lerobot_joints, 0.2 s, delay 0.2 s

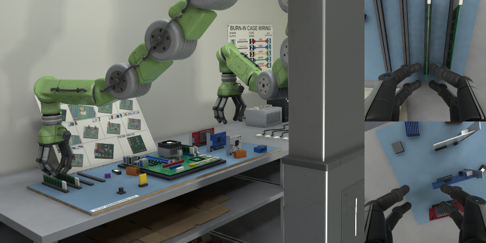R joints 19 1 39 75 113 156 19, 492 -334 980, 0 0 -100, 26 97 0, 56, tips 19 -36 146, 18 36 147, -18 36 147, -18 -36 147. L joints 16 44 -2 48 144 110 40, 625 353 901, 0 0 -100, -2 100 0, 14, tips 19 15 147, 18 -15 146, -18 -15 147, -18 15 147. Torso joints 819. Base. Camera -613 968 1258, 72 -68 -16, -69 -72 -4
{"right_j1.pos": 18.5, "right_j2.pos": 1.2, "right_j3.pos": 39.3, "right_j4.pos": 75.4, "right_j5.pos": 113.4, "right_j6.pos": 155.9, "right_j7.pos": 19.5, "right_grip.pos": 44, "right_thumb_x.pos": 18.6, "right_thumb_y.pos": -35.9, "right_thumb_z.pos": 146.4, "right_index_x.pos": 18.4, "right_index_y.pos": 35.8, "right_index_z.pos": 146.7, "right_middle_x.pos": -18.4, "right_middle_y.pos": 35.7, "right_middle_z.pos": 146.6, "right_ring_x.pos": -18.4, "right_ring_y.pos": -35.9, "right_ring_z.pos": 146.7, "left_j1.pos": 15.9, "left_j2.pos": 44.4, "left_j3.pos": -1.8, "left_j4.pos": 48.3, "left_j5.pos": 144.2, "left_j6.pos": 110.4, "left_j7.pos": 39.6, "left_grip.pos": 11, "left_thumb_x.pos": 18.5, "left_thumb_y.pos": 15.2, "left_thumb_z.pos": 146.7, "left_index_x.pos": 18.4, "left_index_y.pos": -14.9, "left_index_z.pos": 146.3, "left_middle_x.pos": -18.4, "left_middle_y.pos": -14.8, "left_middle_z.pos": 146.6, "left_ring_x.pos": -18.4, "left_ring_y.pos": 14.8, "left_ring_z.pos": 146.8, "t1.pos": 818.5, "forward.pos": 0.0, "left.pos": 0.0, "turn_left.pos": 0.0}

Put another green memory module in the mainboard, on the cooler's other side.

{"right_j1.pos": 18.5, "right_j2.pos": 1.2, "right_j3.pos": 39.3, "right_j4.pos": 75.4, "right_j5.pos": 113.4, "right_j6.pos": 155.9, "right_j7.pos": 19.5, "right_grip.pos": 44, "right_thumb_x.pos": 18.6, "right_thumb_y.pos": -35.5, "right_thumb_z.pos": 146.5, "right_index_x.pos": 18.4, "right_index_y.pos": 36.1, "right_index_z.pos": 146.7, "right_middle_x.pos": -18.4, "right_middle_y.pos": 36.1, "right_middle_z.pos": 146.7, "right_ring_x.pos": -18.4, "right_ring_y.pos": -36.2, "right_ring_z.pos": 146.7, "left_j1.pos": 15.9, "left_j2.pos": 44.4, "left_j3.pos": -1.8, "left_j4.pos": 48.3, "left_j5.pos": 144.2, "left_j6.pos": 110.4, "left_j7.pos": 39.6, "left_grip.pos": 0, "left_thumb_x.pos": 18.5, "left_thumb_y.pos": 6.1, "left_thumb_z.pos": 146.7, "left_index_x.pos": 18.4, "left_index_y.pos": -8.0, "left_index_z.pos": 146.4, "left_middle_x.pos": -18.4, "left_middle_y.pos": -6.2, "left_middle_z.pos": 146.7, "left_ring_x.pos": -18.4, "left_ring_y.pos": 5.1, "left_ring_z.pos": 146.9, "t1.pos": 818.5, "forward.pos": 0.1, "left.pos": 0.0, "turn_left.pos": 0.0}
